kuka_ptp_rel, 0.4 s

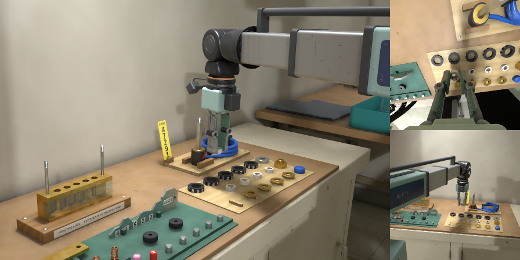R joints 21 88 133 127 0 -88 -13, 722 -255 100, 0 0 -100, -14 -99 0, 21. Torso joints 600. Base. Camera 159 579 412, 58 -77 -27, -79 -61 4

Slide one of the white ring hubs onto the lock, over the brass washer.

PTP_REL {A1 1.27, A2 3.38, A3 40.0, A4 40.2, A5 0.08, A6 -3.57, A7 5.71}
GRIP(12.9)
